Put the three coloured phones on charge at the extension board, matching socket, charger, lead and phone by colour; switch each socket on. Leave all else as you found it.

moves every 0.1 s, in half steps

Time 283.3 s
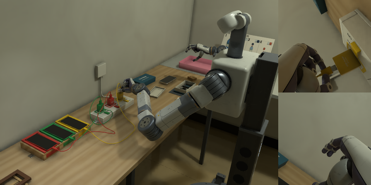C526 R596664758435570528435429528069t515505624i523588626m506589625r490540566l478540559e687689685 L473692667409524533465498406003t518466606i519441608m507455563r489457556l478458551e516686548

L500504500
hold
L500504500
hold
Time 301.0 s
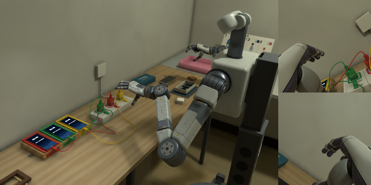C526 R596664758435570528435429528069t515505624i523588626m506589625r490540566l478540559e688689685 L485672603442574533565567464096t515512623i521394624m504393625r487394622l472397603e536687502

done
